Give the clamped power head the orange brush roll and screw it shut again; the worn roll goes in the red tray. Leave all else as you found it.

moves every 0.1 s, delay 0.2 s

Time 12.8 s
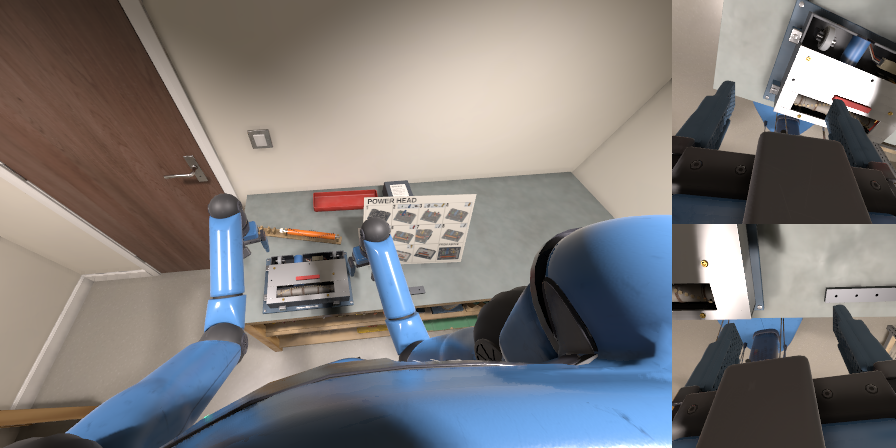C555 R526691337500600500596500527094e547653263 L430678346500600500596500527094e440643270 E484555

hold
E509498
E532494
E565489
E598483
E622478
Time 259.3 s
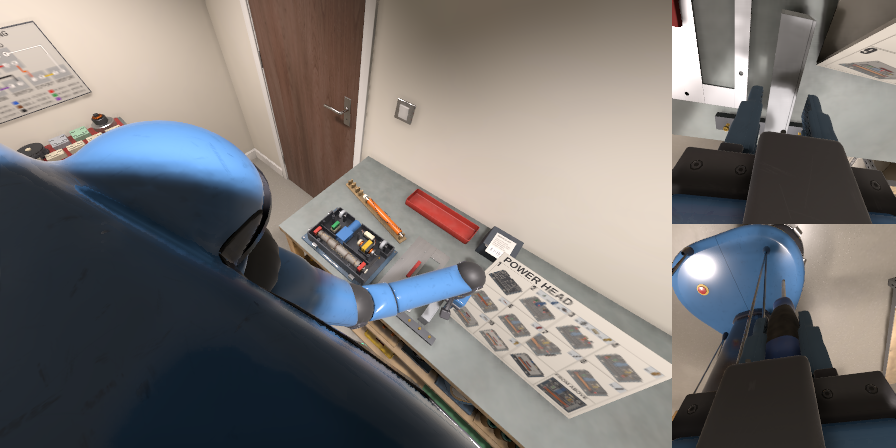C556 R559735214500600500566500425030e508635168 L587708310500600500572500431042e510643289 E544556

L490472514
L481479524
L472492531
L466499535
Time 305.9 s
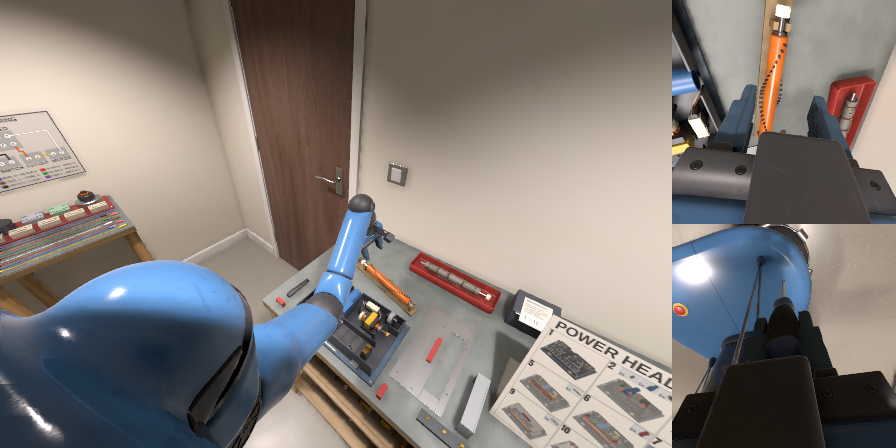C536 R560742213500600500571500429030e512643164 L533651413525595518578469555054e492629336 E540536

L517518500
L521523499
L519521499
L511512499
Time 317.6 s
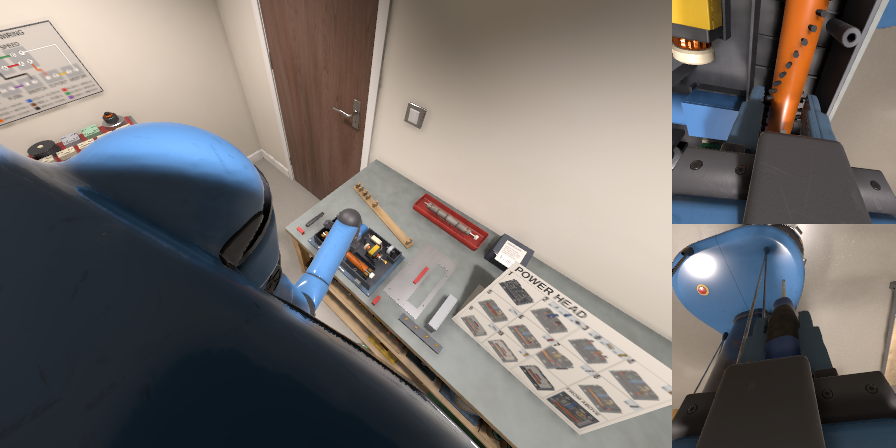C556 R559735214500600500566500425030e508635167 L511715359500600499430500429040e475653288 E544556

L500501500500500500510
L500501500500500500505
hold
hold
L501493501
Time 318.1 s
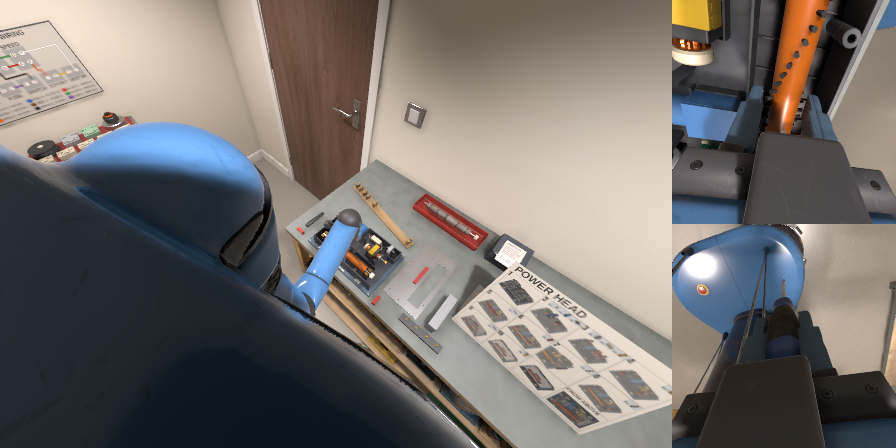C556 R559735214500600500566500425030e508635167 L511715359500600499430500429049e475653288 E544556

L501480501
L500470502
L498467502500499500510
L495473505500494500504
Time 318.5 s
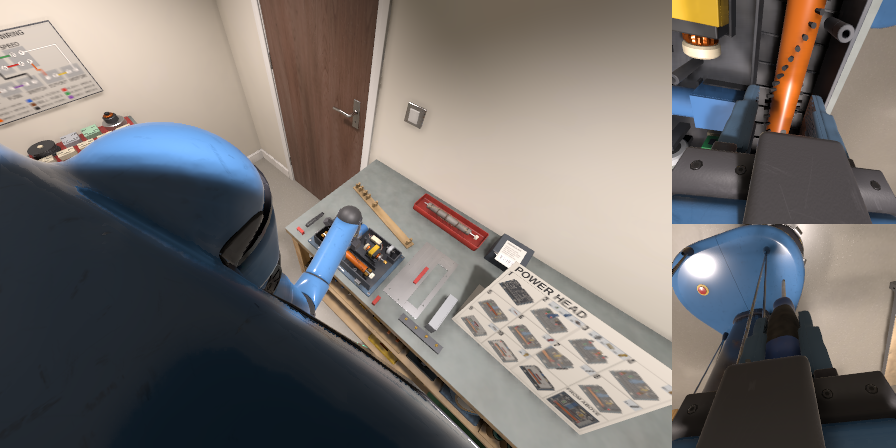C556 R559735213500600500566500425030e508635167 L511708359500600500430500429045e475652288 E544556

L490485511500487501500
L487495516499483501500
L485499518499482500500
L484500518500482500500
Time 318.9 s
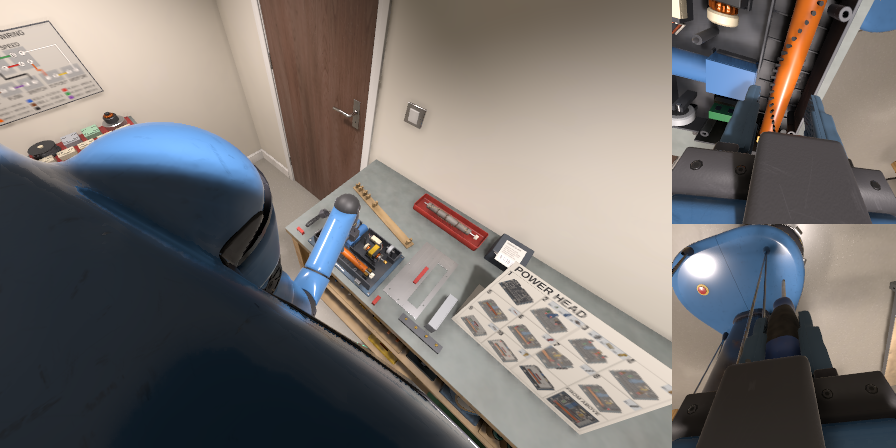C556 R559735214500600500566500425030e508635168 L507700364500600499443499418049e476652292 E544556

L483501517500481500500
L483500516501481500500
L482500515500481501500
L481500516500481501500
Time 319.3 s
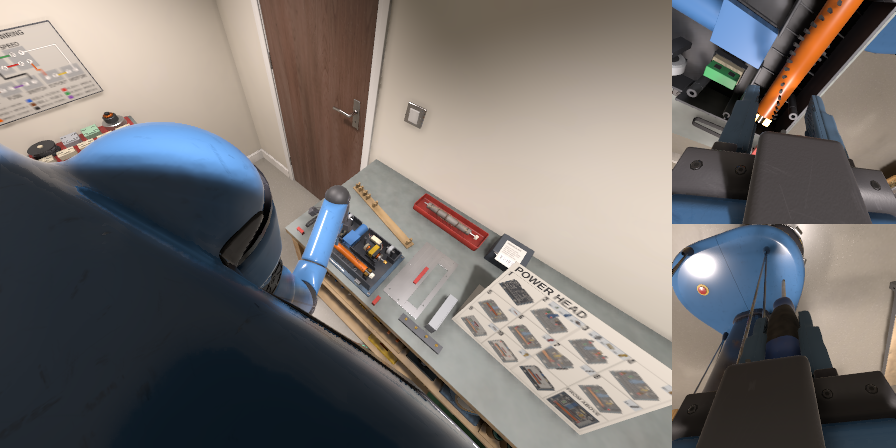C556 R559735213500600500566500425030e508635167 L500700372500600500468500405049e476651296 E544556

L480500516500482500500
L479500515500482500500
L479500515500481500500
L479499514501481500500
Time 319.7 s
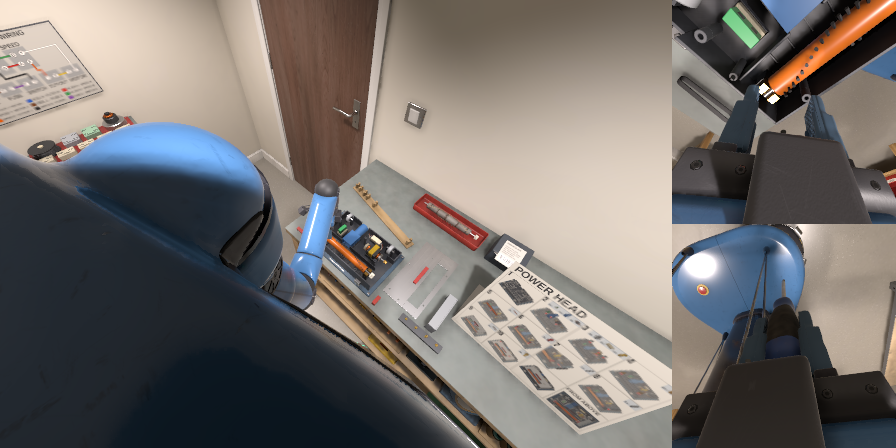C556 R559735213500600500566500425030e508635167 L491701378500600499497499400049e475650301 E544556

L478499513501481501500
L477499513500481501500
L477500512500481500500
L477500512500482500500
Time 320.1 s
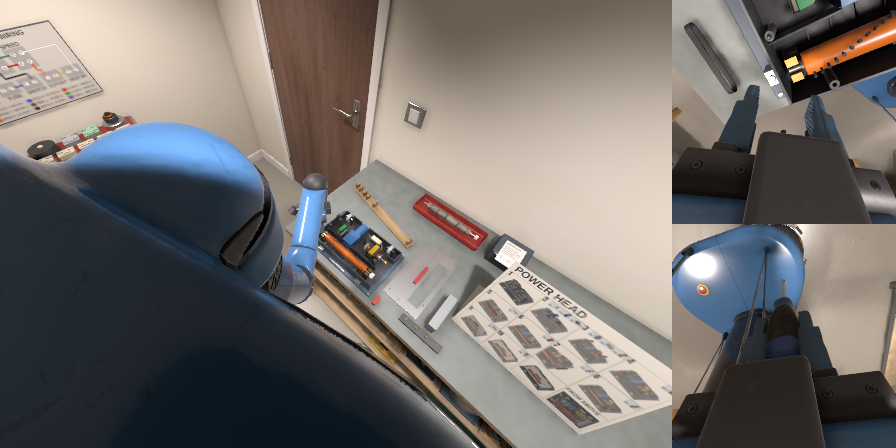C556 R559735214500600500566500425030e508635167 L481700385500600499526500403049e473649306 E544556

L476499511500482500500
L476500510500482500500
L476502509500482501500
L478506508500484501500
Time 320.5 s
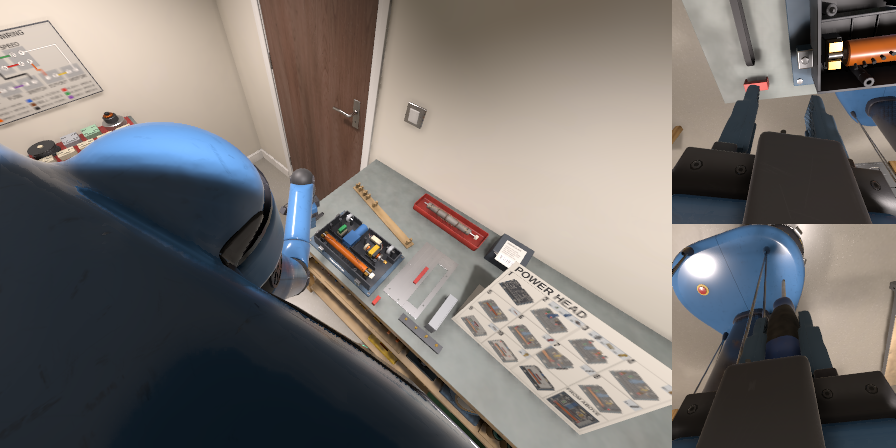C556 R559735213500600500566500425030e508635167 L471700389501600499552499415049e470647310 E544556

L480512507500485500500
L485523505500489500500
L492538502500494500500
L497536500
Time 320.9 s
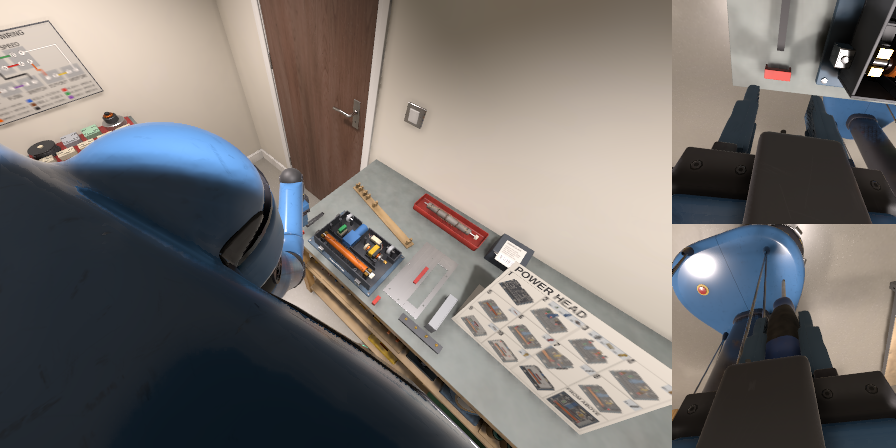C556 R559735214500600500566500425030e508635167 L462707393500600499569499428049e468646313 E544556

L499517499
hold
hold
hold
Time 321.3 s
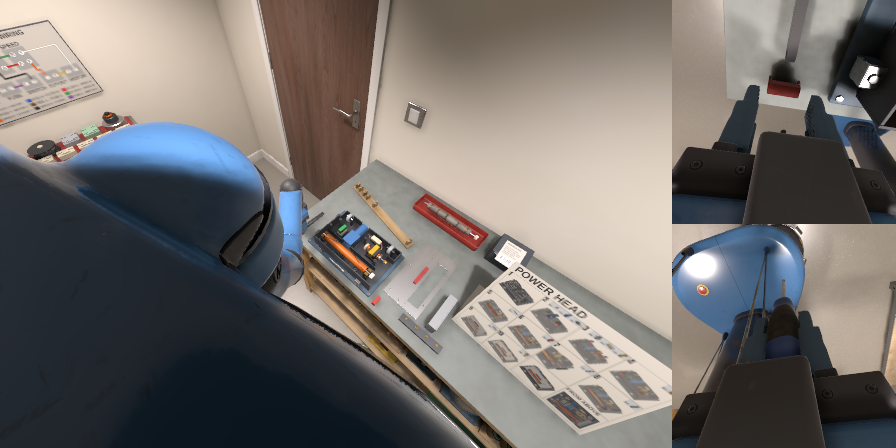C556 R559735213500600500566500425030e508635167 L461716392500600499571499429049e467646314 E544556

hold
L500511501
L500521501501500500500
L500520501
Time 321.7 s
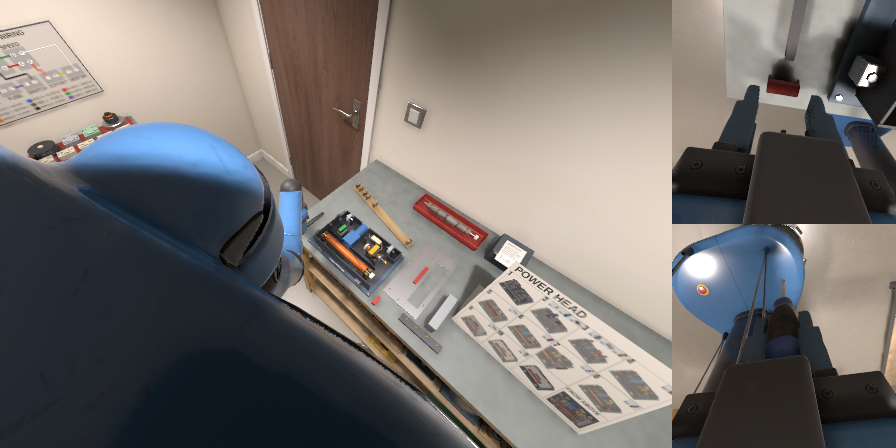C556 R559735214500600500566500425030e508635167 L461718393500600499571499429049e467646315 E544556

L500515500
L500507499
L500502499
hold
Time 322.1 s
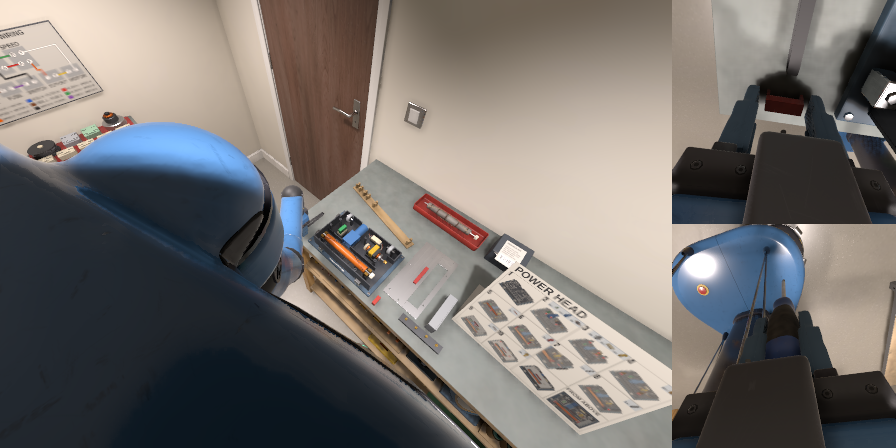C556 R559735213500600500566500425030e508635167 L461725393500600500571500429049e467645316 E544556

hold
L500500500500500500460
L500500500500500500460
L500500500500500500460
L500499500500500500460
L500499500500500500490
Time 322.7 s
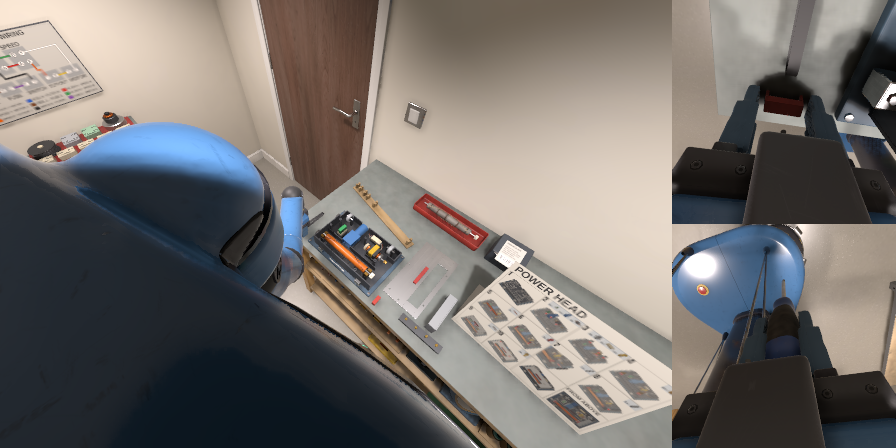C556 R559735213500600500566500425030e508635167 L461725393500600500571500429036e467645316 E544556

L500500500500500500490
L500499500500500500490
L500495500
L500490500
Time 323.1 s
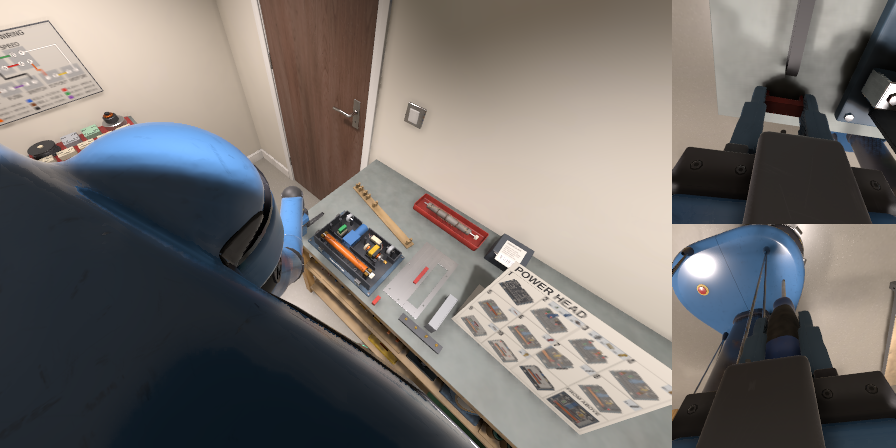C556 R559735214500600500566500425030e508635167 L461724393500600500571500429036e467645316 E544556

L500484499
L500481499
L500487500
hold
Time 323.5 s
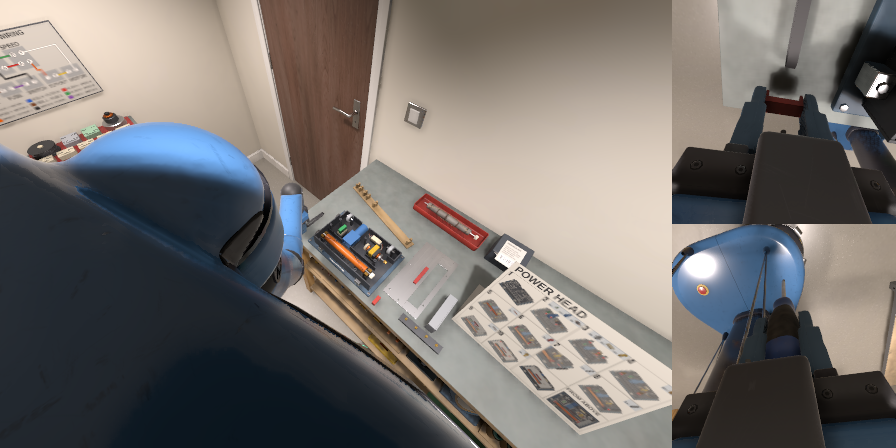C556 R559735214500600500566500425030e508635167 L461718392500600500571500429036e467646314 E544556

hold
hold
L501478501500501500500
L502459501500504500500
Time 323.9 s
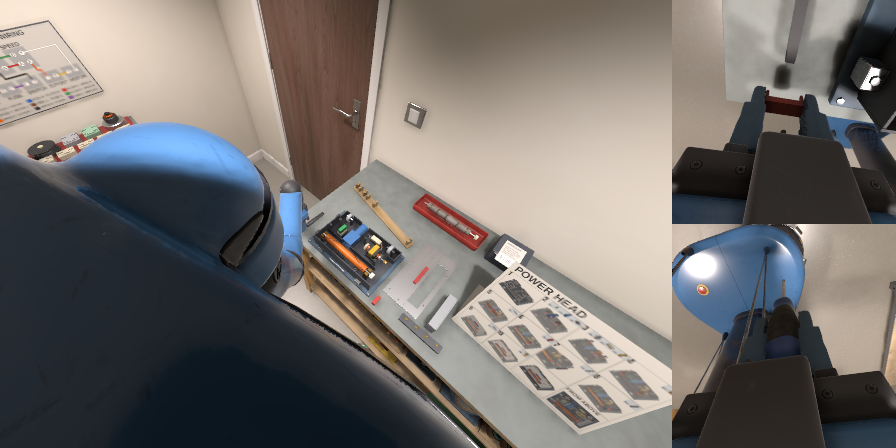C556 R559735213500600500566500425030e508635167 L461717393500600500571500429036e467646314 E544556

L507463498500511500500
L512477495499518500500
L515487494499523500500
L517493495500526500500
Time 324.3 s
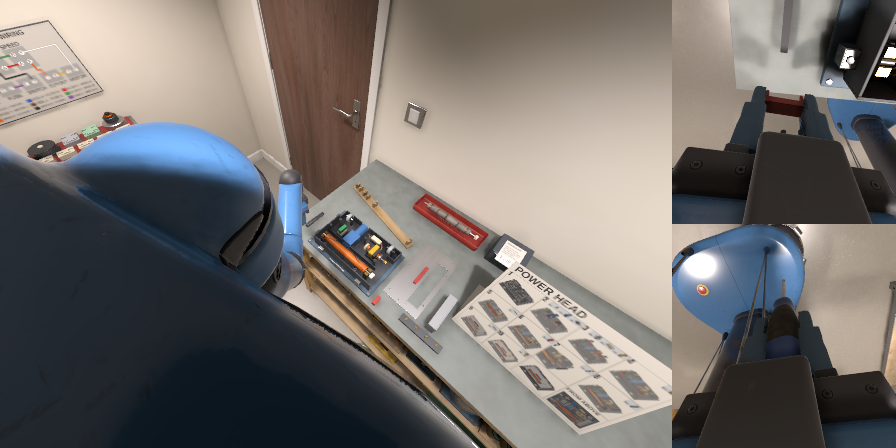C556 R559735214500600500566500425030e508635168 L464703392500600500559500419036e468647312 E544556

L518496495500528500500
L519497493500530500500
L519498492500530500500
L519500492500530500500
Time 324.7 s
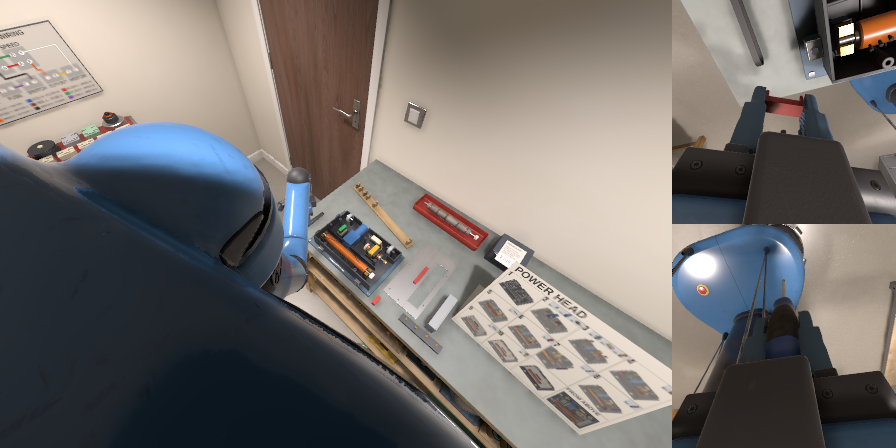C556 R559735213500600500566500425030e508635167 L472700389500600500520500402036e471648310 E544556

L518500493500531500500
L518500492500531500500
L518500491500530500500
L518500491500530500500
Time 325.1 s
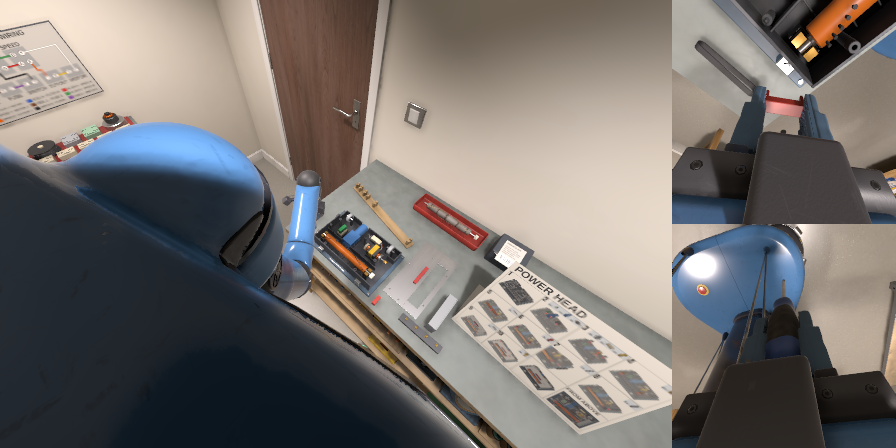C556 R559735214500600500566500425030e508635167 L480700386500600500473500404036e473649307 E544556

L517499491500531500500
L515499491500529500500
L509500494499517500500
L503500499499505499500
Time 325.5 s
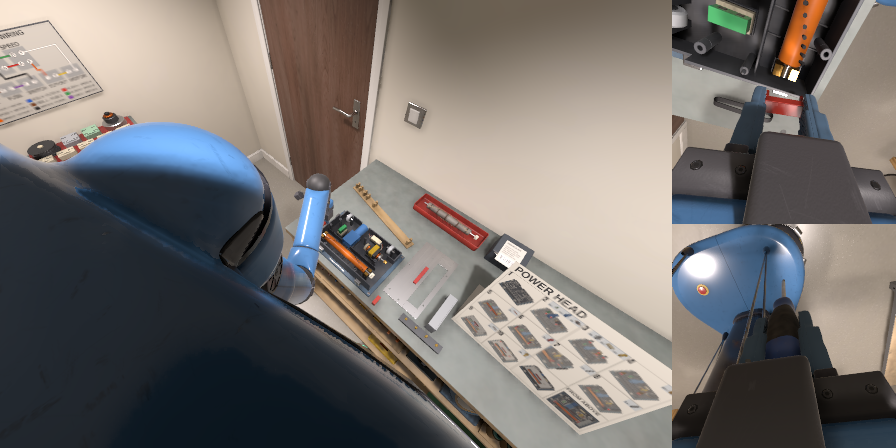C556 R559735214500600500566500425030e508635167 L488700382499600500433500426036e474650304 E544556

L500500501500501499500
hold
hold
L500509500
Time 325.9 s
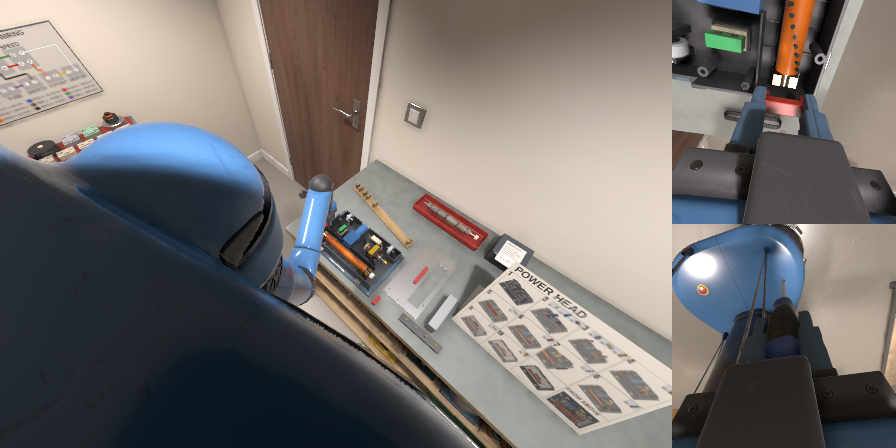C556 R559735213500600500566500425030e508635167 L488701382500600500429500430036e475650303 E544556

L500518500
L500521500
L499519500
L499515500
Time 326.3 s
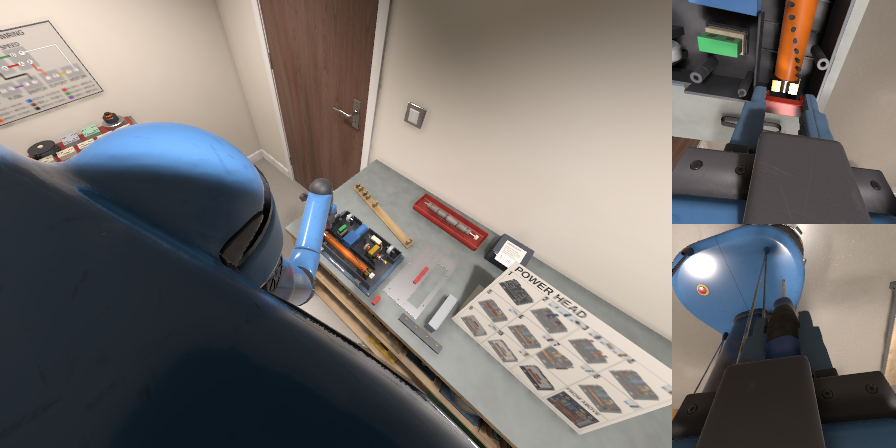C556 R559735214500600500566500425030e508635167 L488707382500600500429500429036e474650304 E544556

L500510500
L500504500
hold
hold
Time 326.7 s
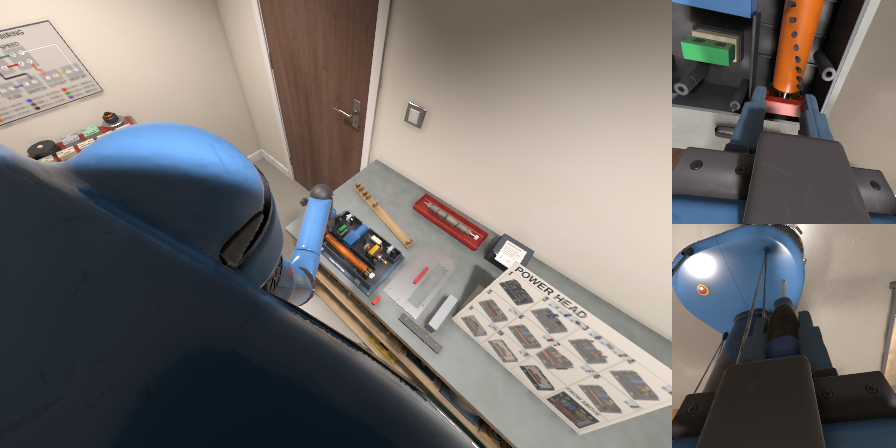C556 R559735214500600500566500425030e508635167 L488712382500600500429500429036e475650303 E544556

L500504500
L500508500
L500510500
L500511500
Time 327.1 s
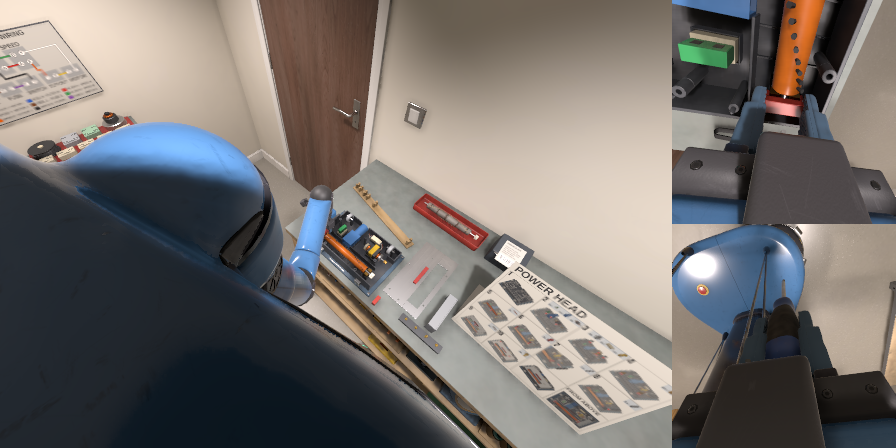C556 R559735214500600500566500425030e508635168 L488713382500600500429500429036e474650304 E544556

L500512500
hold
L500508501
L500504501
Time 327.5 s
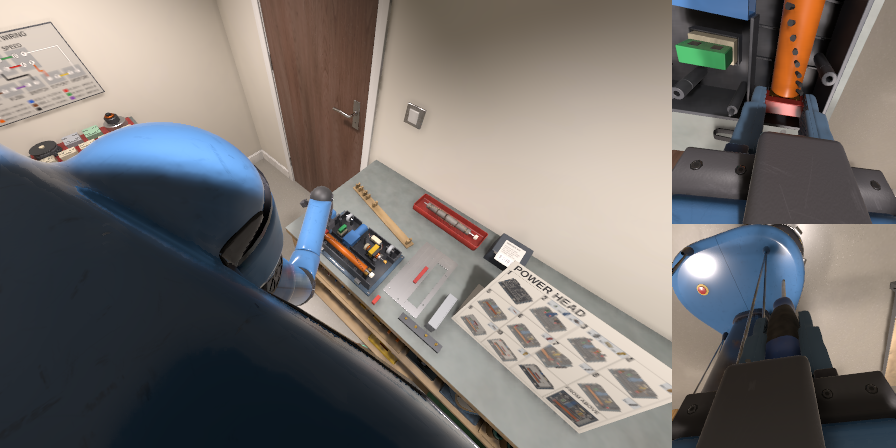C556 R559735214500600500566500425030e508636169 L488713383500600500429500429036e475650305 E544556

L500500501
L500497501
L500496501
hold
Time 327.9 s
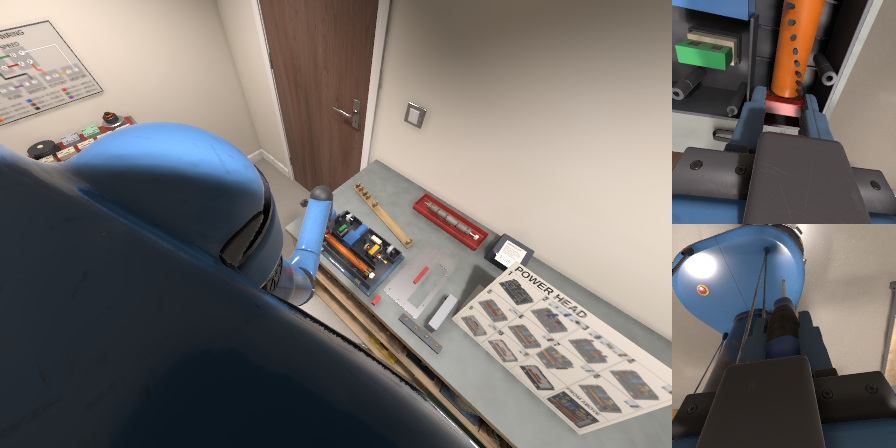C556 R559735213500600500566500425030e508635167 L488713381500600499429500429036e474650303 E544556

hold
L501497501
L501498501501500500510
L500499501501500500508
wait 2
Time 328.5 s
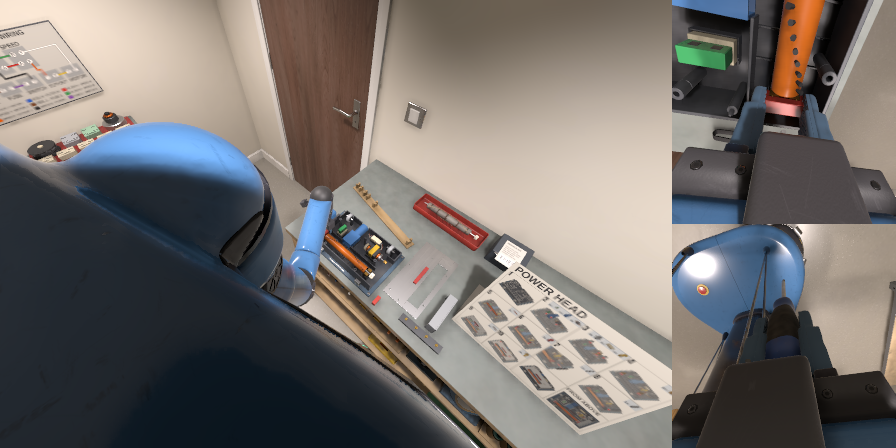C556 R559735213500600500566500425030e508635167 L488713381500600500429500429036e475650303 E544556

hold
hold
L500498499
L500487499
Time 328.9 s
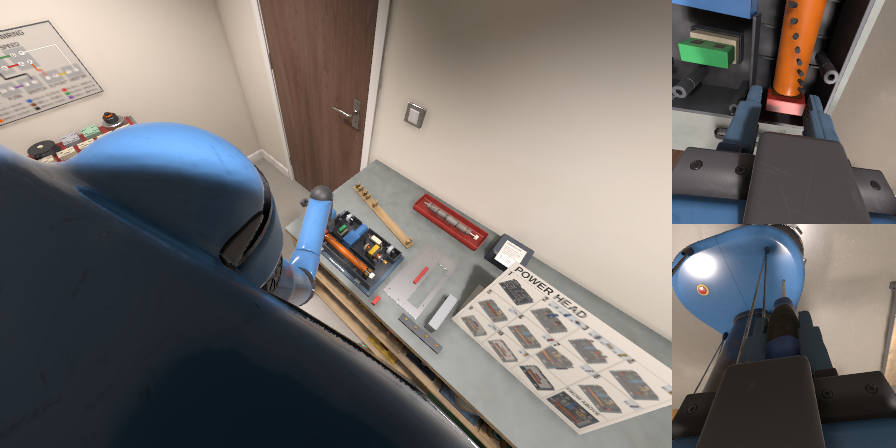C556 R559735213500600500566500425030e508635167 L488713382500600500429500429044e474650303 E544556

L502475499500500500505
L509472495
L518476490
L530486481
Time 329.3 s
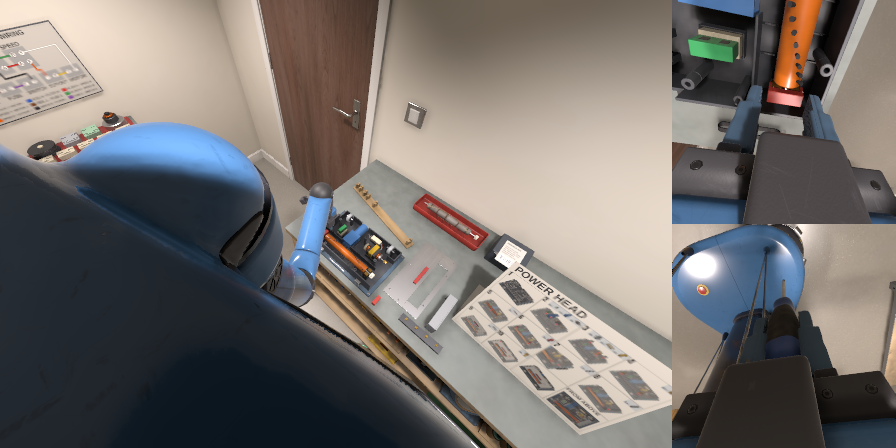C556 R559735214500600500566500425030e508635167 L489705382500600501429501429044e475650302 E544556

L540496474
L543501469
L542501466
L539501462
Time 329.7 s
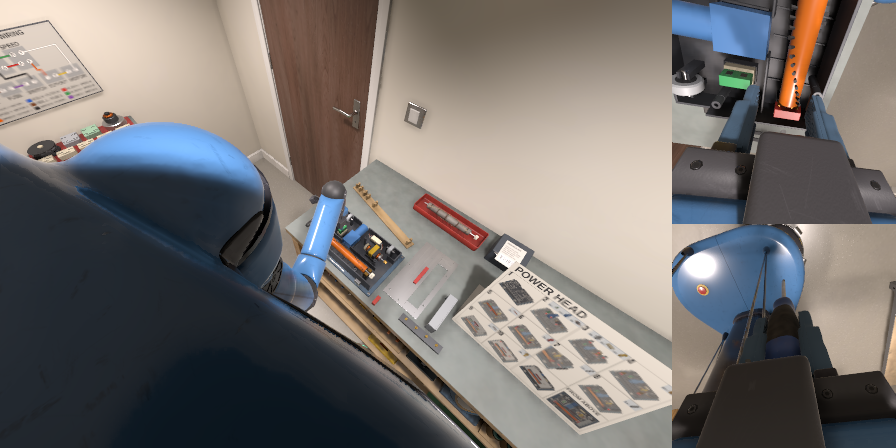C556 R559735213500600500566500425030e508635167 L503700372500600501429500429049e477651296 E544556

L537501460
L534501458
L531501456
L528500453
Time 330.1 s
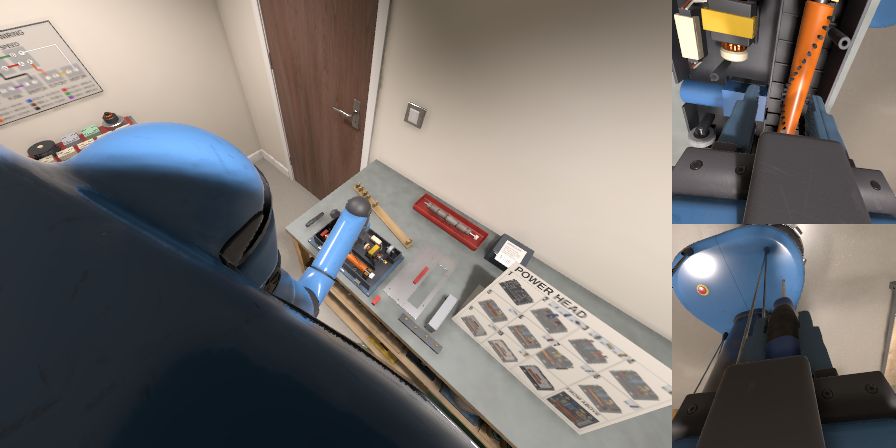C556 R559735214500600500566500425030e508635167 L520701356499600501429500429049e477652288 E544556

L525499451
L521500450
L517502451
L512508457
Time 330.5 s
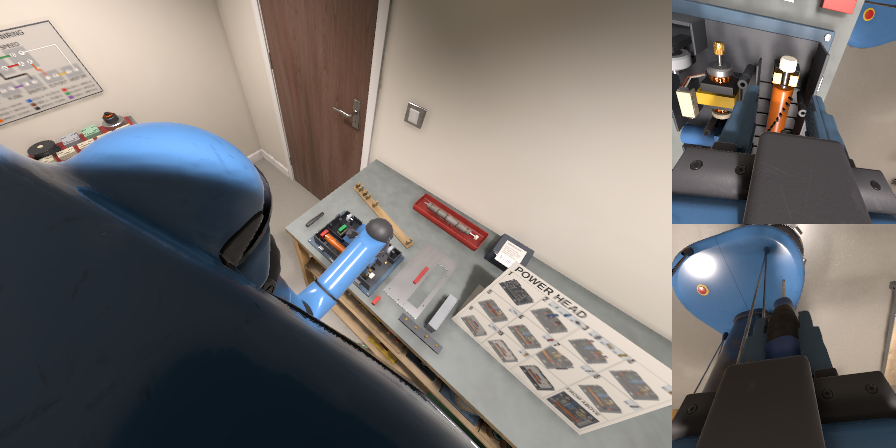C556 R559735214500600500566500425030e508635167 L532700335499600501429500429049e473653281 E544556

L508518466
L503533480
L500542492
L499529497
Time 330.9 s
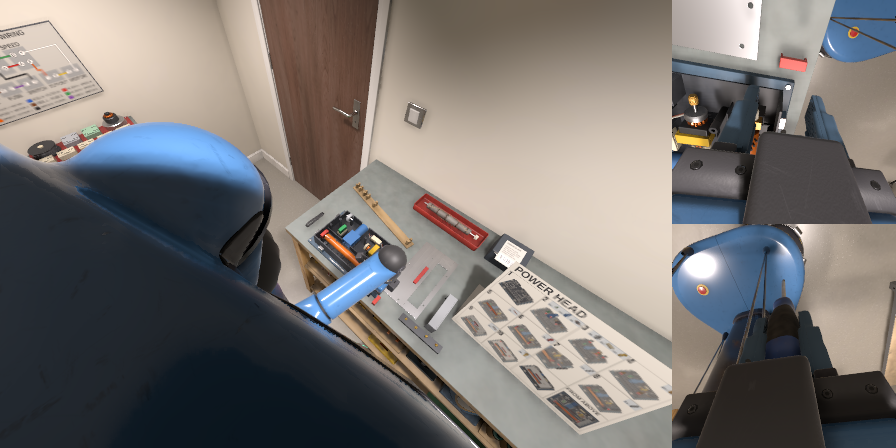C556 R559735214500600500566500425030e508635168 L537706318500600501429500429049e468653278 E544556

L500509500
hold
L500500500
L500502499
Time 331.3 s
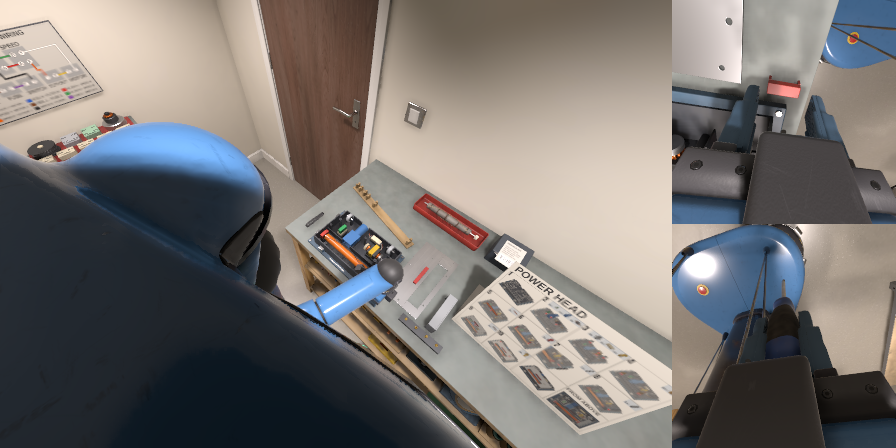C556 R559735213500600500566500425030e508635167 L537716317500600500429500429049e468653277 E544556

L500510499
L500519500
L500519500
L500514500
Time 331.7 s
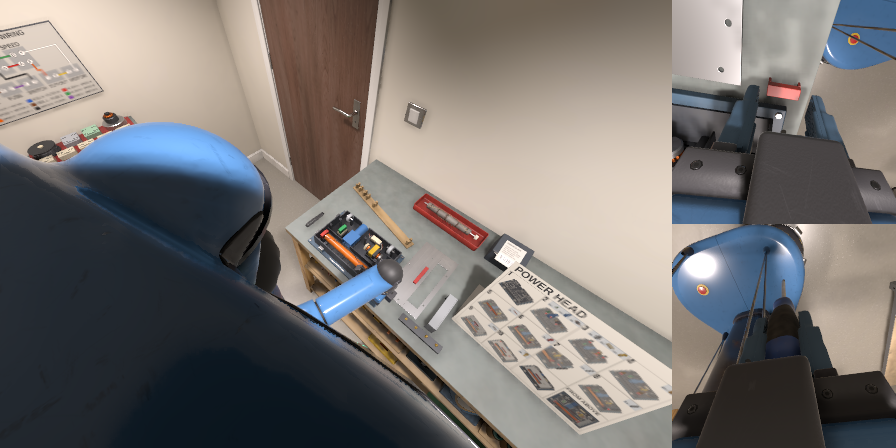C556 R559735214500600500566500425030e508635167 L537719317500600500429500429049e468653277 E544556

L500508500
hold
hold
L499499500499500500460
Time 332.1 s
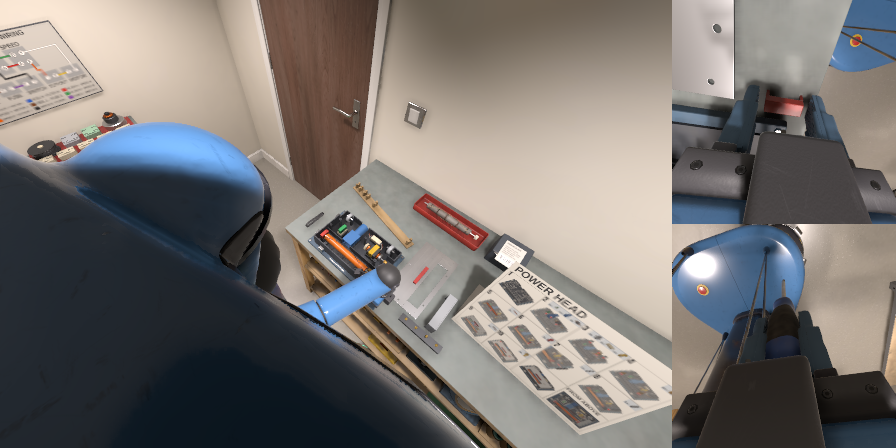C556 R559735214500600500566500425030e508635167 L537725317500600500429500429049e469653277 E544556

L499500500499500500460
L500500500500500500460
L500500499500500500460
hold
